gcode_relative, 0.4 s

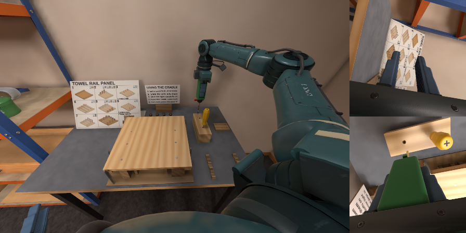R 519 -471 252, -1 1 -100, -88 48 2, 42. L 395 236 111, 100 -2 -2, 2 1 100, 26. Base. Head -32 38. Camera 102 -46 541, 67 -42 -62, -53 -85 0

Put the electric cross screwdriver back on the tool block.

T1 G91 G1 X1.3 Y-13.8 Z-15.3 A0.0 B0.0 C0.0 S31.9
